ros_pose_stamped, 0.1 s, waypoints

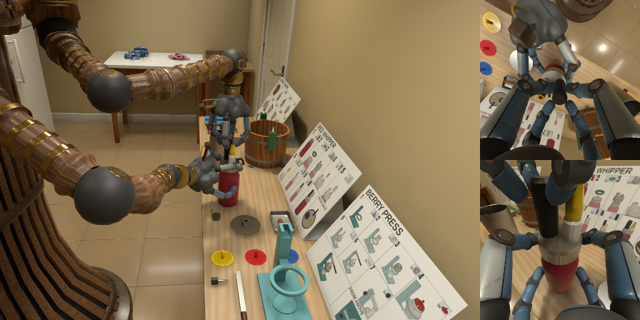R 670 175 128, 62 71 -33, 37 -64 -67, 96, tips 0 -58 178, 58 1 178, 4 57 178, -56 -5 178. L 668 200 253, 0 0 -100, -99 15 0, 37, tips 0 28 179, 28 0 179, 0 -28 179, -28 0 179. Base. Camera 725 -922 783, -1 88 -47, 100 4 6
right_pose: {position: {x: 0.6702, y: 0.1755, z: 0.1281}, orientation: {x: -0.816, y: -0.025, z: -0.395, w: 0.422}}
right_gripper: {position: 0.0956}
right_thumb: {thumb_x: 0.0000, thumb_y: -0.0584, thumb_z: 0.1779}
right_index: {index_x: 0.0576, index_y: 0.0012, index_z: 0.1780}
right_middle: {middle_x: 0.0045, middle_y: 0.0568, middle_z: 0.1776}
right_ring: {ring_x: -0.0557, ring_y: -0.0055, ring_z: 0.1775}
left_pose: {position: {x: 0.6676, y: 0.2001, z: 0.2530}, orientation: {x: 0.654, y: -0.757, z: 0.000, w: 0.000}}
left_gripper: {position: 0.0370}
left_thumb: {thumb_x: 0.0000, thumb_y: 0.0285, thumb_z: 0.1790}
left_index: {index_x: 0.0283, index_y: 0.0000, index_z: 0.1788}
left_middle: {middle_x: 0.0003, middle_y: -0.0281, middle_z: 0.1786}
left_ring: {ring_x: -0.0282, ring_y: 0.0004, ring_z: 0.1786}
base: {forward: 0.0000, left: 0.0000, turn_left: 0.000}

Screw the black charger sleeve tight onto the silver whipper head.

right_pose: {position: {x: 0.6703, y: 0.1757, z: 0.1280}, orientation: {x: -0.813, y: -0.025, z: -0.397, w: 0.425}}
right_gripper: {position: 0.0803}
right_thumb: {thumb_x: 0.0020, thumb_y: -0.0391, thumb_z: 0.1729}
right_index: {index_x: 0.0283, index_y: -0.0175, index_z: 0.1671}
right_middle: {middle_x: -0.0175, middle_y: 0.0288, middle_z: 0.1676}
right_ring: {ring_x: -0.0287, ring_y: 0.0176, ring_z: 0.1675}
left_pose: {position: {x: 0.6667, y: 0.2000, z: 0.2520}, orientation: {x: 0.653, y: -0.757, z: 0.000, w: 0.000}}
left_gripper: {position: 0.0372}
left_thumb: {thumb_x: 0.0000, thumb_y: 0.0287, thumb_z: 0.1786}
left_index: {index_x: 0.0285, index_y: -0.0002, index_z: 0.1788}
left_middle: {middle_x: 0.0002, middle_y: -0.0279, middle_z: 0.1786}
left_ring: {ring_x: -0.0281, ring_y: 0.0005, ring_z: 0.1786}
base: {forward: 0.0005, left: 0.0005, turn_left: 0.000}
